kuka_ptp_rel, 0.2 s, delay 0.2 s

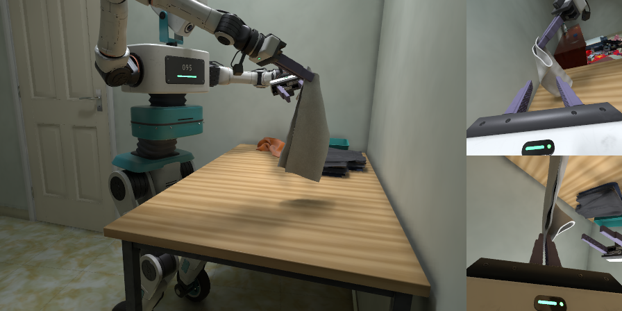R joints 138 23 -141 95 28 7 99, 626 0 1149, 58 68 -44, -78 62 -8, 6. L joints 81 76 -82 123 87 -17 -15, 533 148 1091, 66 -70 -27, -75 -60 -27, 63. Torso joints 343. Base. Camera 997 -857 1120, -58 79 -22, 80 59 2

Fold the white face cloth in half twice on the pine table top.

R: PTP_REL {A1 -0.27, A2 -1.37, A3 -0.41, A4 -1.14, A5 0.76, A6 -1.03, A7 0.81}
R: GRIP(6.6)
L: PTP_REL {A1 -10.43, A2 -3.19, A3 9.19, A4 1.52, A5 -21.63, A6 -4.18, A7 17.93}
